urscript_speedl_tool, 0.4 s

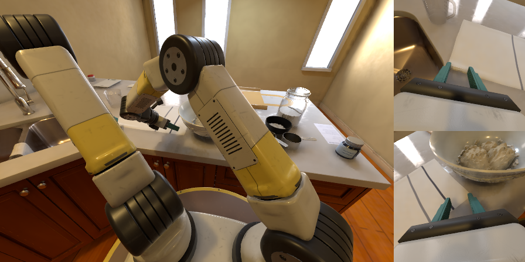R -125 442 641, 46 70 55, 77 0 -64, 49. L -485 444 712, 9 70 71, 99 0 -13, 49. Camera 502, 0 59 81, 100 0 0

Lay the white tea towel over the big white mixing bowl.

speedl(in_tool([0.016, -0.011, 0.089, 0.01, 0.01, 0.00]), a=5) # right
rq_move(141) # right
speedl(in_tool([0.024, 0.004, 0.097, 0.00, 0.00, 0.00]), a=5) # left
rq_move(141) # left
